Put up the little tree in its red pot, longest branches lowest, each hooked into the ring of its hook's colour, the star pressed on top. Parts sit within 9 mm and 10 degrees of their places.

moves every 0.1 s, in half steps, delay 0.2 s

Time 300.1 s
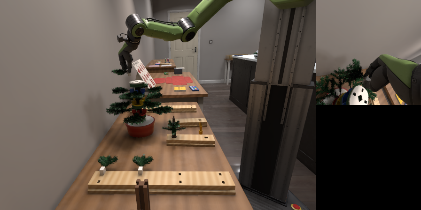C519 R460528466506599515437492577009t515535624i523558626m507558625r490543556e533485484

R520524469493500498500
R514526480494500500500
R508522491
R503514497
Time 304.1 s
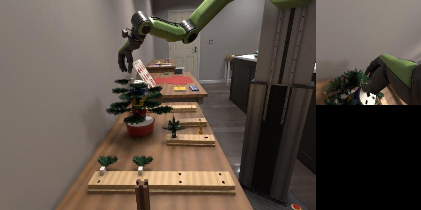C519 R460527457495600507432492573027t515526625i524568625m507567625r490540566e535487484

B500500508
B500500521
R500500497 B500500536
R500500494 B500500550
B500500561
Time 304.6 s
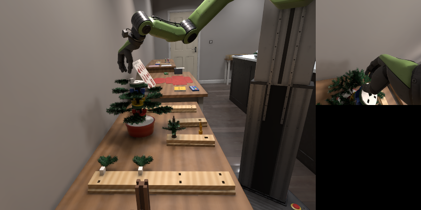C519 R460527453495600507431492572027t515526625i524568625m507567625r490540566e535487482

B500500570
R502498499 B500500574
B500500575
B500500573
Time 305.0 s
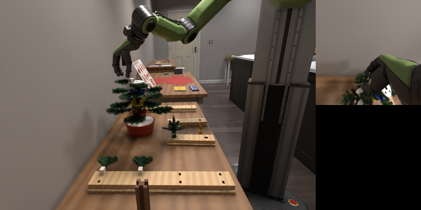C519 R462527422494600506420492559027t515526625i524568625m507567625r490540566e531487464

R502500499 B500500569
B500500561
B500500549
R500500503 B500500536
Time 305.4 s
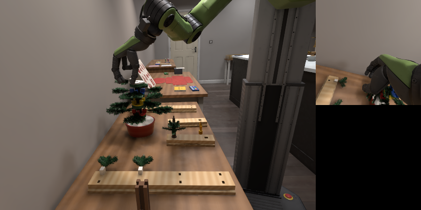C519 R472527385493600505409492540027t515526625i524568625m507567625r490540566e530487441

B500500521
hold
R498500501
hold
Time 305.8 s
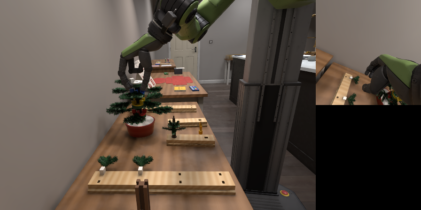C519 R481527367493600504405492530027t515526625i524568625m507567625r490540566e532487429

hold
hold
hold
R500506500
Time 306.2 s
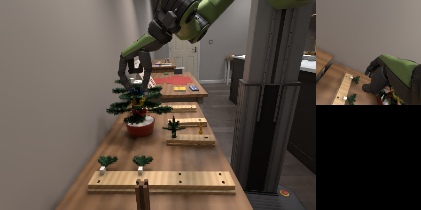C519 R480527368493600504405492530027t515526625i524568625m507567625r490540566e532487429

R500516500e500518500
R501532502e500534500
R500544500e500544500
R499554498e503546500
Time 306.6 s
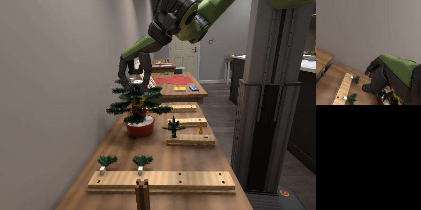C519 R480528368493600504405492530027t515526625i524568625m507567625r490540566e532488429

R502556499e503548500
R502548499e500548500
R502544499e500546500
R500546500e500546500
